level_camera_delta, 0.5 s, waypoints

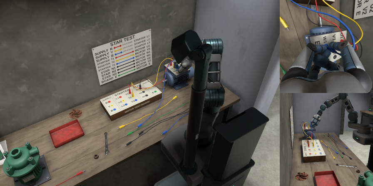R 222 1071 1442, -36 85 39, 38 -24 89, 0, tips 0 -12 158, 25 0 161, 0 -23 98, 5 0 141. Base. Camera 2006, -4 67 74, 100 7 0

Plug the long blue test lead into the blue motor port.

R501504500500497500500t500500500i481500492m500499500r507500495 B500500500
